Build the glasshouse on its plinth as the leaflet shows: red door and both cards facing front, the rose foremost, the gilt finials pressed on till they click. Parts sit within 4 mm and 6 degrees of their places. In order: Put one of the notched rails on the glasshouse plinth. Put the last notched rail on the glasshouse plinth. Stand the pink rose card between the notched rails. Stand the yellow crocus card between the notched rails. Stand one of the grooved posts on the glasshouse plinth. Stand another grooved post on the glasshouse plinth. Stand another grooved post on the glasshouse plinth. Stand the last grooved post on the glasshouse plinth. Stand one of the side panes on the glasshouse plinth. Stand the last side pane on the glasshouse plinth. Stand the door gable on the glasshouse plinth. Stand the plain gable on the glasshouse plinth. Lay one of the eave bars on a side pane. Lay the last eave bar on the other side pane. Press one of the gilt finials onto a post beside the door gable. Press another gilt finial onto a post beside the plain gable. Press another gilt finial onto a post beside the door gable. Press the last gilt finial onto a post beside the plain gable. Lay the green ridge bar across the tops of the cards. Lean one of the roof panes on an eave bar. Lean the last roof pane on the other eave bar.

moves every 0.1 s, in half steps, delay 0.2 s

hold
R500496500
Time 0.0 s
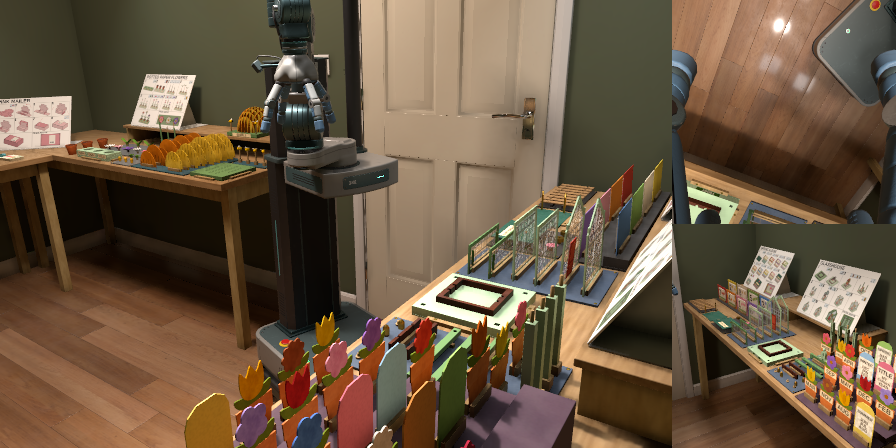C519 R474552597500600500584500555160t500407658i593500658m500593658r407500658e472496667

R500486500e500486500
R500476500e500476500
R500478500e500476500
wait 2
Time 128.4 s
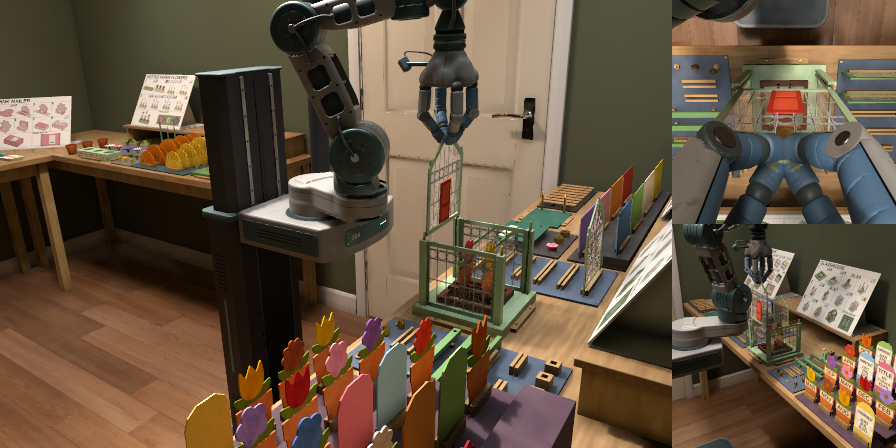C519 R551550523500600500599500514002t500489656i511500656m500511656r489500657e481498537

R492506497500496500500i464499471r537499470
Ri464499471r537499470
R497502500i464499471r537499470
Ri464499471r537499470
Ri464499471r537499470
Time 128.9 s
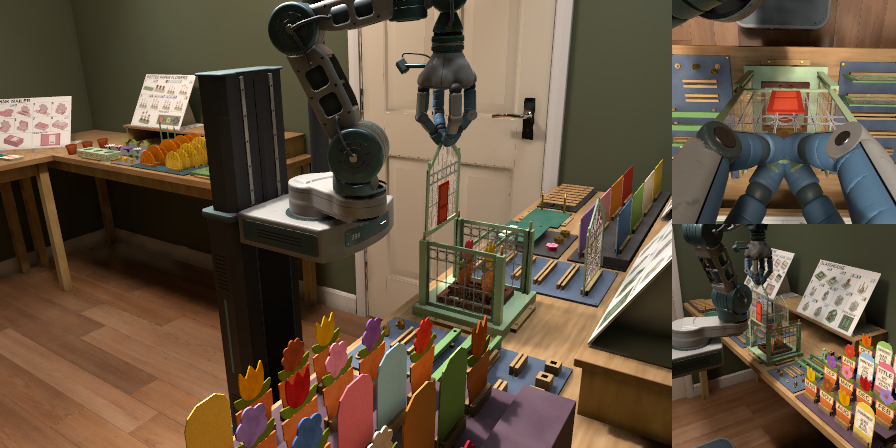C519 R550551523500600500599500516002t500489656i511500656m500511656r489500657e480498537

Ri464499471r537499470
Ri464499471r537499470
R501500498500502500500i464499471r537499470
R501500498500504500500i464499471r537499470
Ri464499471r537499470
Ri464499471r537499470
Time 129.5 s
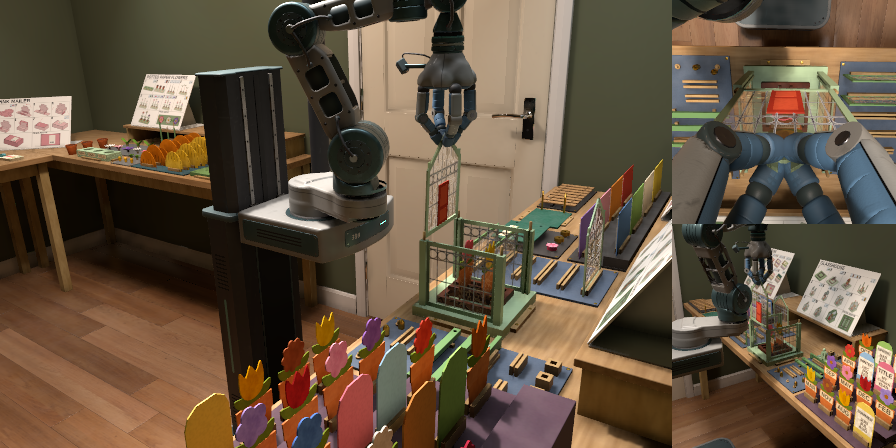C519 R550551523500600500599500515002t500489656i511500656m500511656r489500657e480498537

Ri464498471r537498470
Ri464498471r537498470
Ri464498471r537498470
R501508498500498500500i464498471r537498470
R502516497500496500500i464498471r537498470
R501516498i464498471r537498470
R500506500i464498471r537498470
Ri464498471r537498470
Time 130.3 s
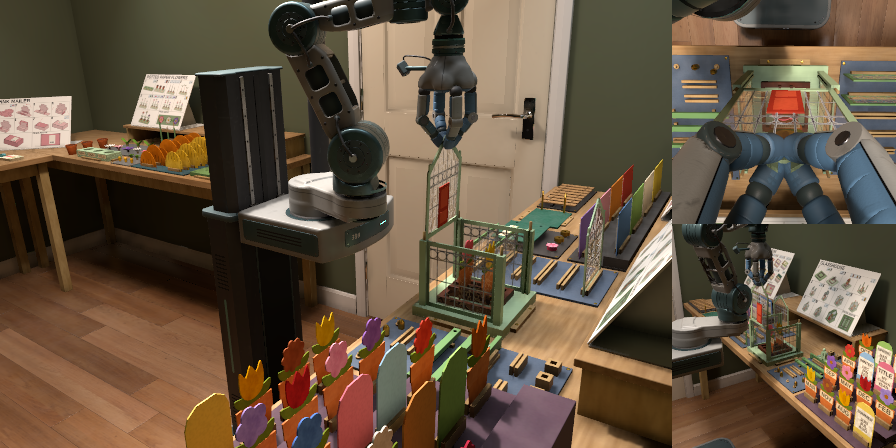C519 R550552523500600500599500515002t500489656i511500656m500511656r489500657e481498537

Ri464498471r537498469
Ri464498471r537498469
R500506500i464498471r537498470e503502515
R500520500i464498471r537498470e503506520
R502538501500502500500i464498471r537498470e496506505
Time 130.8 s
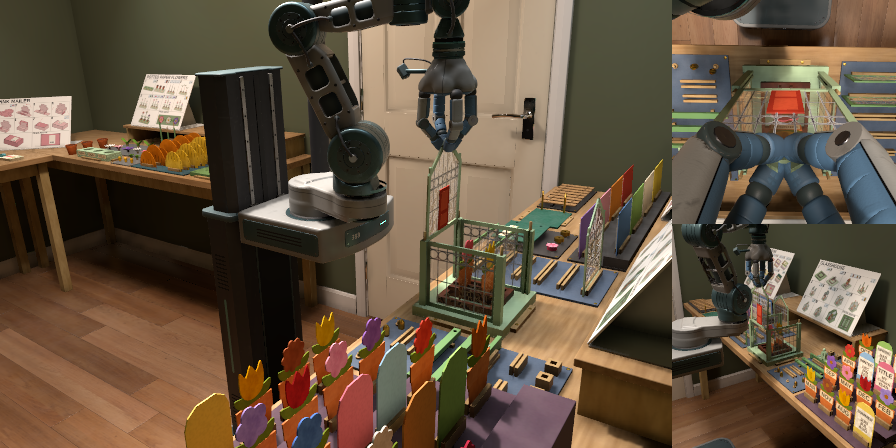C519 R550554522500600500599500516002t500489656i511500656m500511656r489500657e481498538

R500552500t500522486i464498471r537498470
R497560500i464498471r537498470
R498566503498500499500i464498471r537498470
R496570505497500498500i464498471r537498470
R496570505497500498500i464498471r537498470
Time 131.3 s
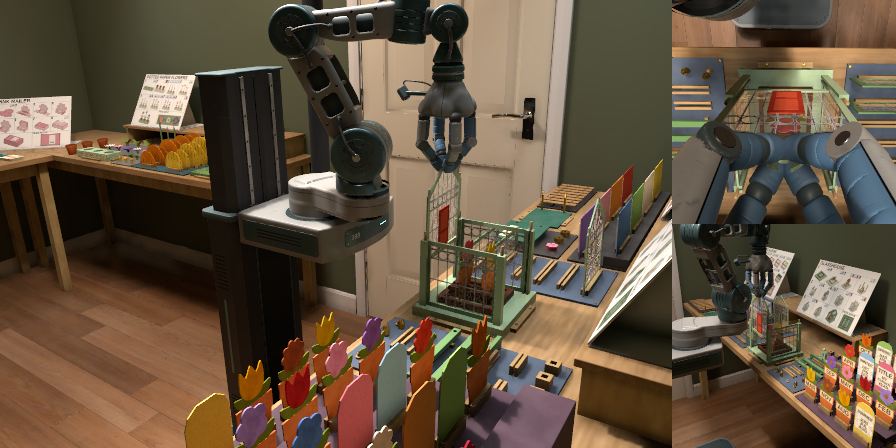C519 R550566523500600500599500515002t500489656i511500656m500511656r489500657e480499539

R495564504497500498500i464498471r537498470
R496556505497500498500i464498471r537498470e497494475
R498548503i464498471r537498470e500482447
R497536500i464498471r537498470e506478449
R497524500i464498471r537498470e505486471
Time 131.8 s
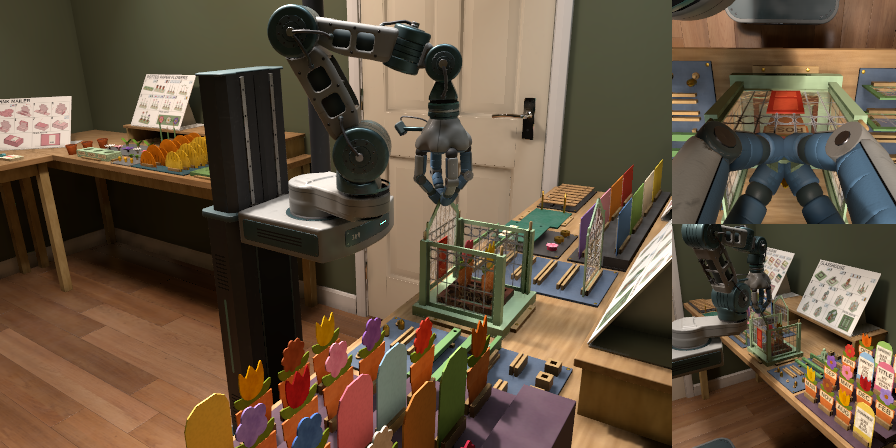C519 R549583524501600497599499515002t500489656i511500656m500511656r489500657e479499537

R500510503i464498471r537498470e501494488
Ri464498471r537498470e500498497
Ri464498471r537498470
Ri464498471r537498470
Rt500521487i466498473m499467474r536498472
